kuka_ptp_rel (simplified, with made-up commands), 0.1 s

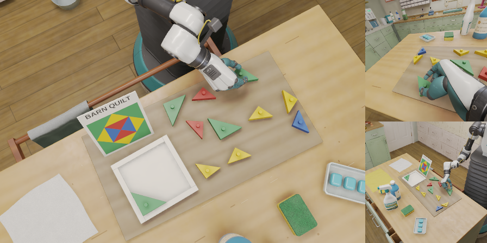R joints -14 14 121 34 -54 36, 416 -176 928, 20 68 -71, 96 -28 0, 13, tips 15 26 125, 15 66 126, 7 43 74, -10 40 66, -21 39 60. Torso joints 448. Base. Camera 585 -558 1850, -19 17 -97, 68 74 0

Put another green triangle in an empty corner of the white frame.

PTP_REL {A1 -0.02, A2 -0.03, A3 -0.39, A4 0.15, A5 0.34, A6 -0.30}
GRIP(4.9)
SET_thumb({thumb_x 0.0, thumb_y 1.1, thumb_z 0.0})
SET_index({index_x 0.1, index_y -1.6, index_z 0.0})
